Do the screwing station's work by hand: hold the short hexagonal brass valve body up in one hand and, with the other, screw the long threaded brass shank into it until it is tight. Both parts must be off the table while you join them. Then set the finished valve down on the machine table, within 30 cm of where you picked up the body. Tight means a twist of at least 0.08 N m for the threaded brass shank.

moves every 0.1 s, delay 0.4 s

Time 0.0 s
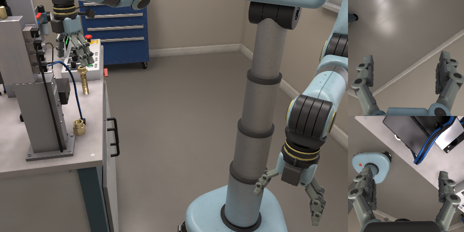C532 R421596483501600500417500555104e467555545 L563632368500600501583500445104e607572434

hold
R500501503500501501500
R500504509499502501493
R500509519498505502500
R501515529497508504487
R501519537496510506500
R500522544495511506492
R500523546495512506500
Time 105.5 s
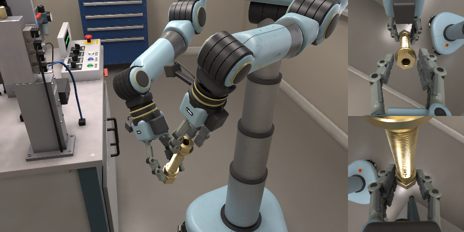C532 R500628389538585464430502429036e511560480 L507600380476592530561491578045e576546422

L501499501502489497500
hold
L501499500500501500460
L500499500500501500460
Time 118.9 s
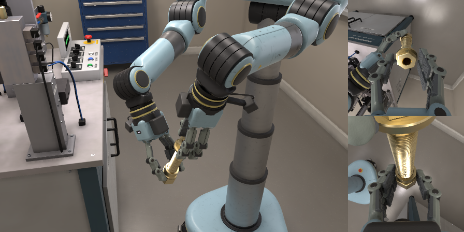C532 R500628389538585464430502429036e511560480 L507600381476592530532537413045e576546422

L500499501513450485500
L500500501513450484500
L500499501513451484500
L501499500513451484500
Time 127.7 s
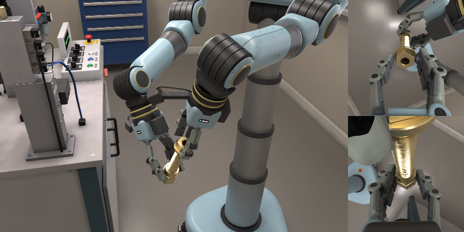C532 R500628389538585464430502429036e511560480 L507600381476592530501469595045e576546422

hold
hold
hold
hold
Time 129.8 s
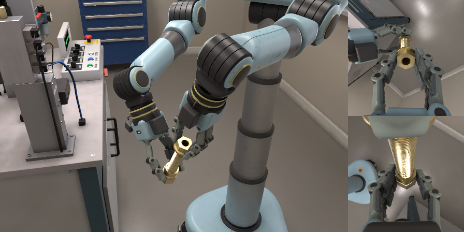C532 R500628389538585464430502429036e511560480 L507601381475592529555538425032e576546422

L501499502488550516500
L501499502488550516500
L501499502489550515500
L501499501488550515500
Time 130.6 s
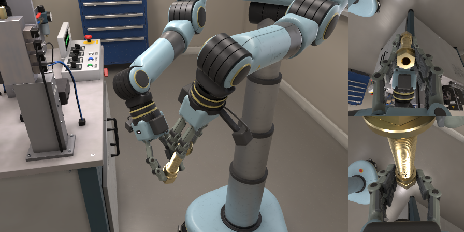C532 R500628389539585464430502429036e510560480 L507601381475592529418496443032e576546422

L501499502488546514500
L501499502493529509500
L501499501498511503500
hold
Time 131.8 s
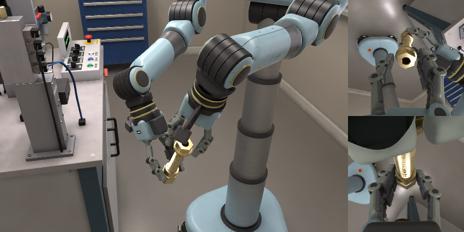C532 R500628389538585464430502429036e511560480 L507601381475592529416465542045e576546422

L501499500512452485500
L501500500512450485500
L501500501513450484500
L500499501513451484500
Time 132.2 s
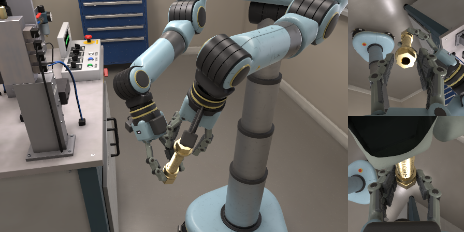C532 R500628389538585464430502429036e511560480 L507601381476592530405471512045e576545422

L500499501513451484500
L500499501513450484500
L501499501513450485500
L501499501513451485500
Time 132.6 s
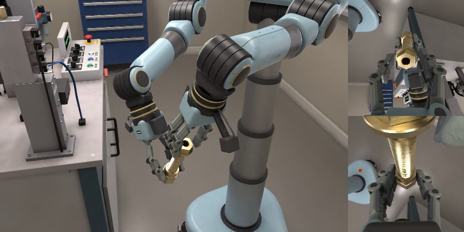C532 R500628389538585464430502429036e511560480 L507601381476592530420498440045e576546422

L501499501513451484500
L500499500513450484500
L500499501513450484500
L501499501513451484500
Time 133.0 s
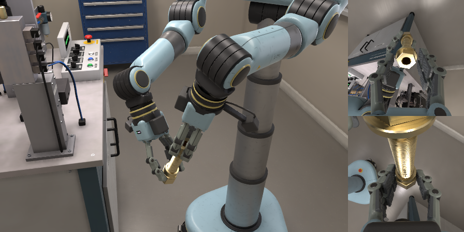C532 R500628389538585464430502429036e511560480 L507601381475592530484526405045e576546422

L501499501513451485500
L500500500513450485500
L500500501513450484500
L500499501513451484500
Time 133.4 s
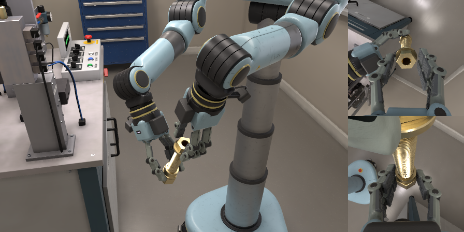C532 R500628389538585464430502429036e511560480 L507601381476592530558538428045e576546422

L501499501513451484500
L501499500513450484500
L501499500513450485500
L500499501513451485500
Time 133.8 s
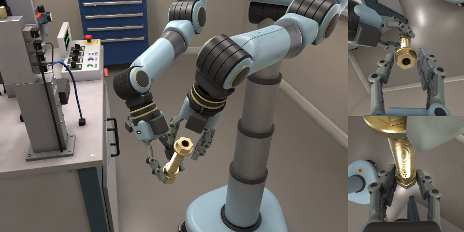C532 R500628389538585464430502429036e511560480 L507601381476592530596527496045e576546422

L501500501513451484500
L500499501513450484500
L500499501513450484500
L501499501512454485500
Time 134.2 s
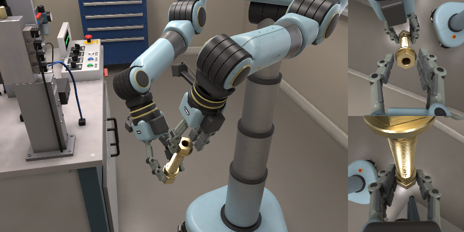C532 R500628389538585464430502429036e511560480 L507601381475592530575499566045e576546422

L501499501507471491500
hold
hold
L500499500500500500460
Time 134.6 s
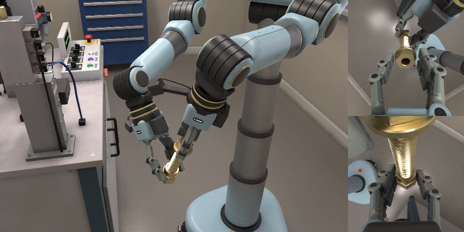C532 R500628389538585464430502429036e511560480 L507601381476592530510471595045e576546422

L500500500500500500460
L501499500500500500460
L501499501500500500465
hold
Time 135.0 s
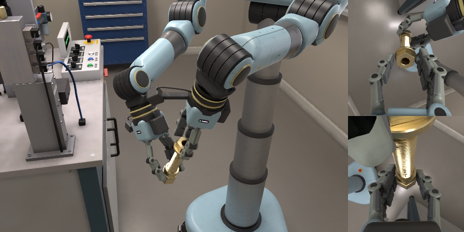C532 R500628389538585464430502429036e511560480 L507601381475592530500469595044e576546422

hold
hold
hold
L501499501494521506500
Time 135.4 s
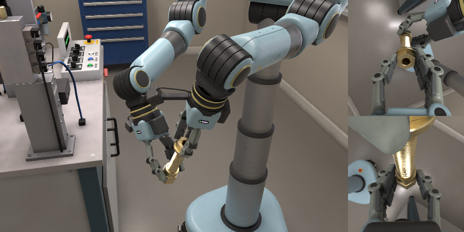C532 R500628389538585464430502429036e511560480 L507601381475592530500469595032e576546422

L501499501489542513500
L501499501488549516500
L501499501488550516500
L501499501488550515500
L501499502488550515500
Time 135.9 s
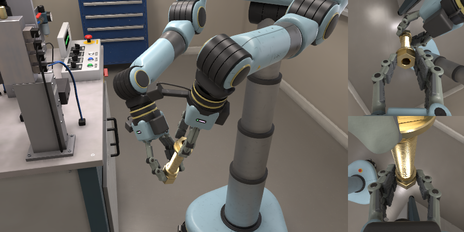C532 R500628389538585464430502429036e511560480 L507601381475593529531479593032e576546422

L501499502488550515500
L501499502488550515500
L501499501488550515500
L501499501487550515500
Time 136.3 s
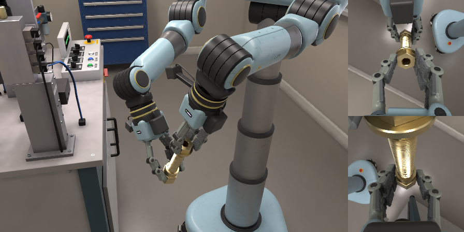C532 R500628389539585464430502429036e510560479 L507601381475592529588509548032e576546422

L501499501487550515500
L501499501487550515500
L501499501488550515500
L501499501488550516500
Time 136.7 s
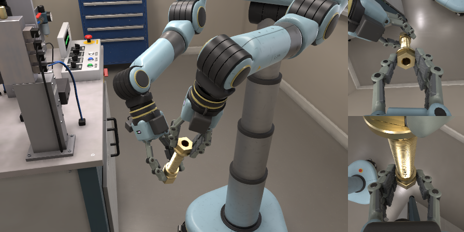C532 R500628389539585464430502429036e511560480 L507601381475592529591533473032e576546422

L500499501488550516500
L500499502487550516500
L500498502488550516500
L501499502488550516500
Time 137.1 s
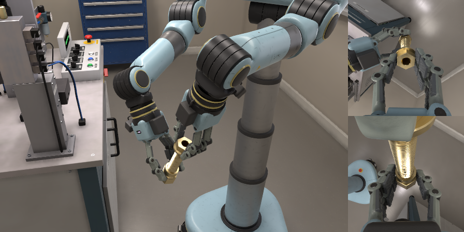C532 R500628389538585464430502429036e511560480 L507601381476592529538537415032e576546422

L501499502488550516500
L501499502488550515500
L501499502488550515500
L501500502488550515500
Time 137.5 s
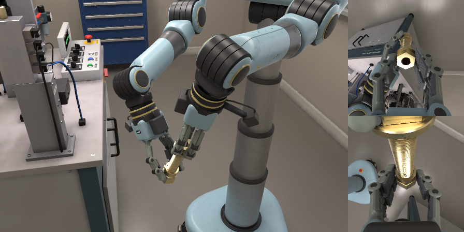C532 R500628389539585464430502429036e510560480 L507601381475593529462518409032e576546422

L501500502488550515500
L501499501488550515500
L501499501488550515500
L501499501488547514500
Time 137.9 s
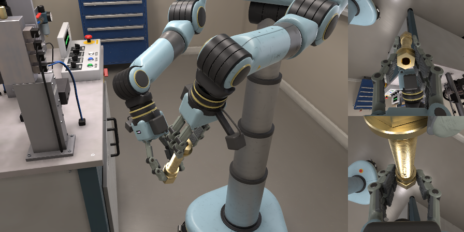C532 R500628389539585464430502429036e510560480 L507601381475592529409488459032e576547422

L501499501493529509500
L501499502498511503500
L501499502500502500500
hold
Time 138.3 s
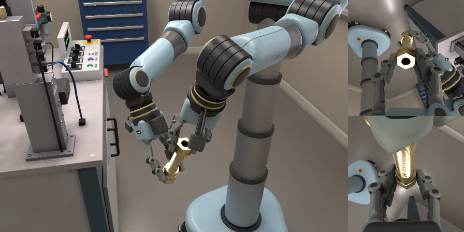C532 R500628389539585464430502429036e510560480 L507601381475592529412466533032e576546422

L500499501501500500513
hold
L501499500
hold
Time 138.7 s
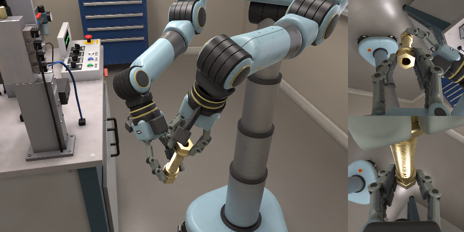C532 R500628389539585464430502429036e511560480 L507601381475592529416465542032e576546422

L501499501501496499500
L500499501505479493500
L500499501510461487500
L500499501512453485500
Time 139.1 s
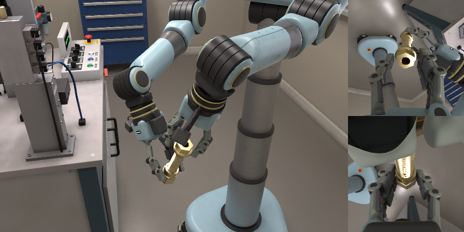C532 R500628389538585464430502429036e511560480 L507601381475592530416464541045e576546422

L501499500513451484500
L501499501513450484500
L501499500513450484500
L501500501513450484500
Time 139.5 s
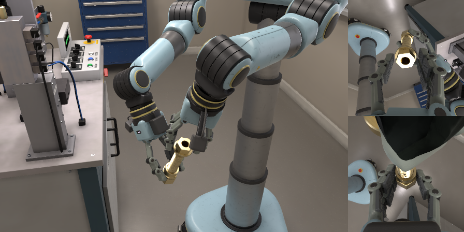C532 R500628389538585464430502429036e511560480 L507601381476592530403477493045e576546422

L500499501513450484500
L500499501513451484500
L500499501513451485500
L501499501513451485500
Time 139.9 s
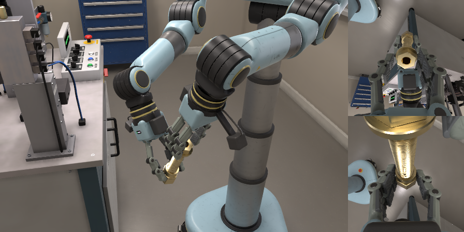C532 R500628389538585464430502429036e511560480 L507601381476592530433506426045e576546422

L501500501513450484500
L500499500513450484500
L500499501513451484500
L501499501513451484500
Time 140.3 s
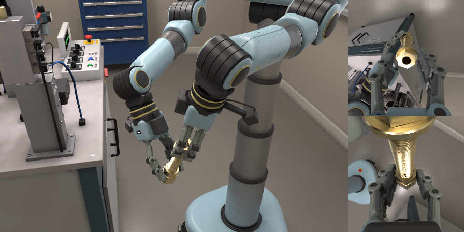C532 R500628389538585464430502429036e511560480 L507601381475592530504532405045e576546422

L501499501513450484500
L501500501513450485500
L500500501513451485500
L500499500513451484500
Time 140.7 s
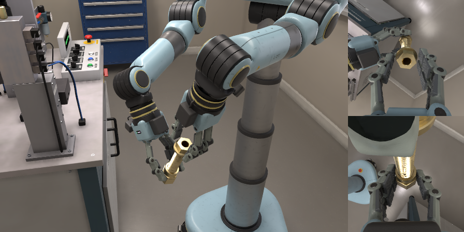C532 R500628389538585464430502429036e511560480 L507601381476592530573538442045e576546422

L500499500513450484500
L501499501513450484500
L501499501513451484500
L501499501513451484500
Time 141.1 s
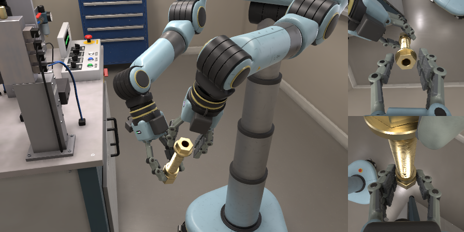C532 R500628389538585464430502429036e511560480 L507601381476592530597521515045e576546422

L500500501513450485500
L501500501512450485500
L501499500512454485500
L500499501508471491500
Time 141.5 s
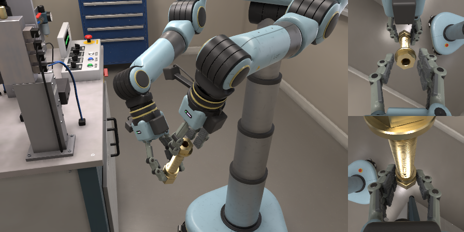C532 R500628389538585464430502429036e511560480 L507601381476592530561490578045e576545422

L500499500
L501499501500499499500
L501499501500500500460
L500499501500500500460
